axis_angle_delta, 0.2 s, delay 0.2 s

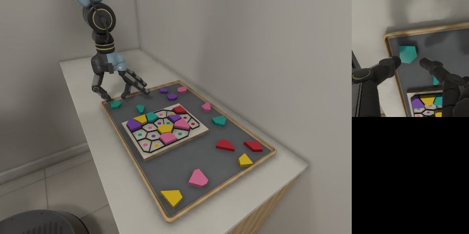R 584 213 60, 0 0 -100, 100 -8 0, 37, tips 0 -31 176, 30 125 157, 0 29 178, -30 121 161. Camera 508 -448 444, 37 70 -62, 89 -45 2

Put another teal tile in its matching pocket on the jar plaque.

position: 0.1 0.1 -1.8; rotation: 0.49 -0.81 -0.32 0.1; gripper: 2.3; thumb: 0.0 0.8 0.0; index: 0.0 0.0 0.0; middle: 0.0 -0.6 0.0; ring: 0.0 0.4 -0.4
